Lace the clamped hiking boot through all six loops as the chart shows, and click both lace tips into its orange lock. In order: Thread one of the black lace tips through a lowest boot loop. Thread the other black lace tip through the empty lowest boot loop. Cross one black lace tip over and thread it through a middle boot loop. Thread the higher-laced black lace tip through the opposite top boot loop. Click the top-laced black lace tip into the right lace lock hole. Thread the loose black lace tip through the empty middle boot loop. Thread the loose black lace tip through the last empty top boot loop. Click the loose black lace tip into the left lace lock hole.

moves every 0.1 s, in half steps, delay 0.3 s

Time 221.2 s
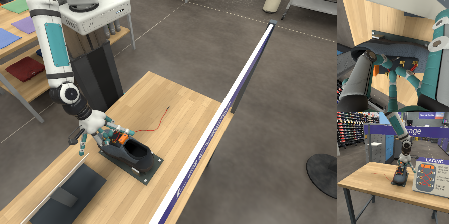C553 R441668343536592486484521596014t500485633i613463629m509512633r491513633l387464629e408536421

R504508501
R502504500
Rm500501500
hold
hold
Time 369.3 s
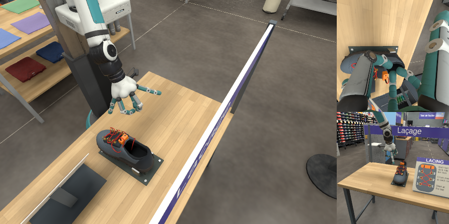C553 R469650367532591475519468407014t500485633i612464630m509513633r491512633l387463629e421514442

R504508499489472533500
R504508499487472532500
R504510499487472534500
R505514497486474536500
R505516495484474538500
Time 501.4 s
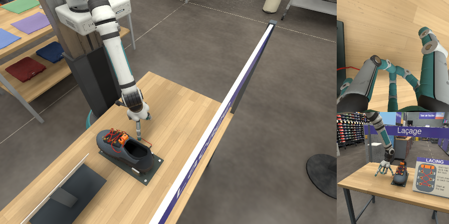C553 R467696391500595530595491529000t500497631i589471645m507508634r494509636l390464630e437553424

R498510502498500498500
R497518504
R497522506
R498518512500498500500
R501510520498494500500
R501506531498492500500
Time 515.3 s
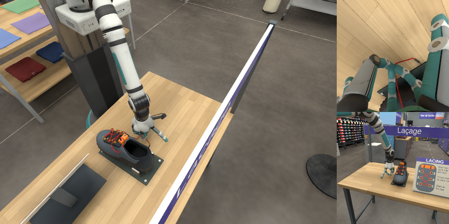C553 R473704371500600500437500423000t500493634i608465633m506504637r494504637l392465633e441560424

Ri497501502m495497497l503501502
Ri497501502
Rl503501502
Ri498500502l502500502
Rm496497497
Ri499500501
Rl501500500
Rl499500499
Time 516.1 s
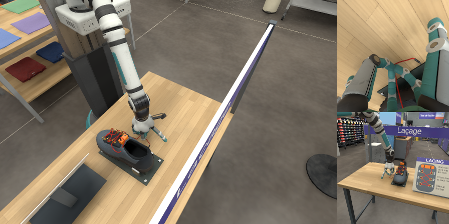C553 R473704371500600500437500423000t500493634i604466637m506504637r494504637l396466637e441560424

hold
Rl501500500
hold
hold
Rt500503497m496498497
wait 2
R498502498r503498497l499500500
R497506495t500498498i504499497m499502497r501501497l495499497
R495508495t500493499i508498493m503507497r496507499l493498495
R493510493t500491499i510497492m505509498r494510500l491497492
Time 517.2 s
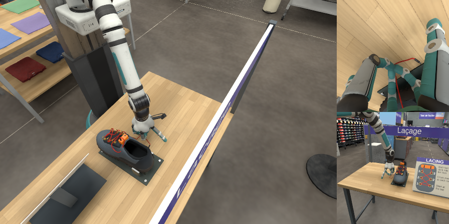C553 R473704371500600500437500423000t500493634i603466638m506504636r494504637l398467638e441560424

R493512493m504508499r496508499
R493514495m502504499r499504498
R496510497t500499500
R498508500m499500499
Rm499500500
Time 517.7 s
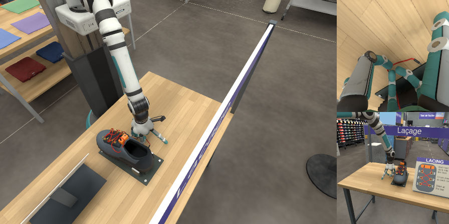C553 R472707369500600500437500422015t500485632i612464630m510511633r489512635l390464631e440563423

Rt500501500
hold
Rr501500500
hold
hold
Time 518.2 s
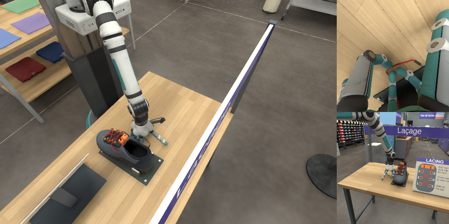C553 R471709368500600500437500423015t500485632i613463629m509512633r490512633l388463629e440565422

R498500502
Rm499500500
R498502502
R500502502
R500502500
R500500500
R498500502
R498500502
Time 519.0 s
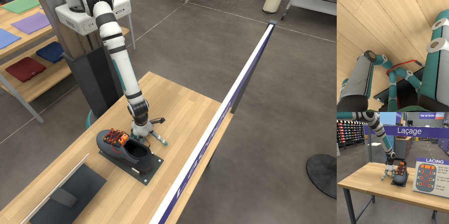C553 R471710369500600500437500423015t500485632i613463629m509513633r491512633l388463629e440566422

R498502502
hold
R500502502
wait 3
Rt500503500m499497500r502497500
Rt500504500m498496500r503496500
Rt500504500
Rt500504501m497496501r503496501
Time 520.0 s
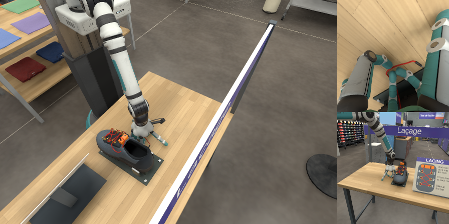C553 R471710368500600500437500423014t500485632i613463629m508512632r491512632l388463629e440566422

Rt500504501
Rt500504500m497496500r503496500
Rt500505500m496495501r505495502
Rt500505500m495495502
Rt500505500m495495501r506496501
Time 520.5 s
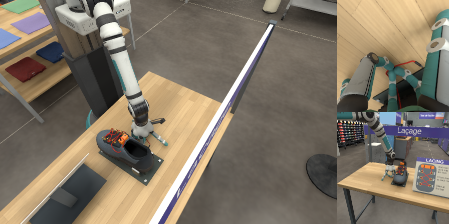C553 R471710368500600499437500423004t500490632i613463629m507508633r493508633l388463629e440566422

Rt500502498m494495498r506496498
Rt500504496m496497497r505498497
Rt500507494i497501502m494496496r506496496l501501502
Rt500508494i493502506m494496496r507496496l504502504
Rl506502505
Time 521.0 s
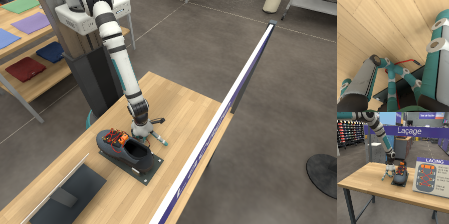C553 R471709368500600499437499423000t500493636i613463629m506504636r494503636l388463629e440566422

Ri494502505l506502505
Ri494502505l506502505
Ri494502505l506502505
Ri494502504l506502504
Ri494502504l506502504
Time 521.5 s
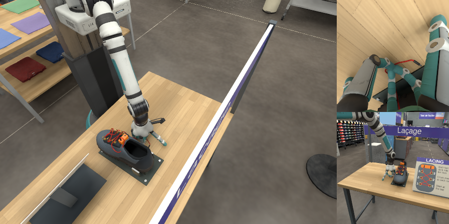C553 R471709368500600499437499423000t500493635i607465634m506504636r494503636l392465633e440566422

Ri496501503l506502504
Ri494502504l507502504
R497508504
R497504504i496501503
R495502503i495502503l507502504
R493502507
R490504511i497501502
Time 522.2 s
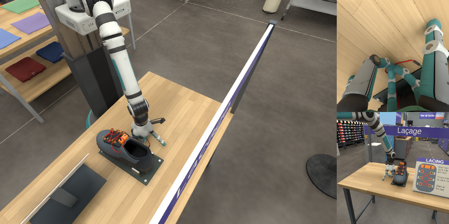C553 R471709368500600500437500423000t500493635i602467638m506504636r494503636l398467637e440566422

R486504512i494502504
R484504514i493502504
R483506518i494501504l504502503
R483506518
R483506516i494501504
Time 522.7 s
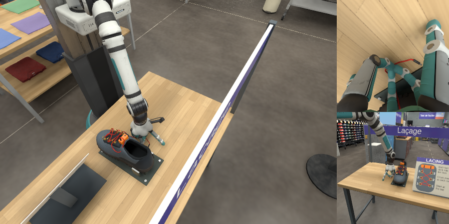C553 R470709369500600500437500423000t500493636i602468639m506504636r494503636l403468640e440564422

R488506512i496501502l504502503
R493508509i498501501l504503503
Ri498501501l504503503
Ri495501503l504503502
Rl504503502
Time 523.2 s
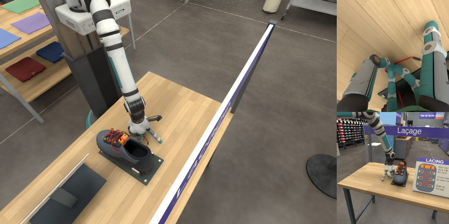C553 R467708371500600500436500423000t500493636i599468640m506504636r494503636l406468642e439562422

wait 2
R495504505
R493498505
R493490509
R492486513
R491484519i497501501
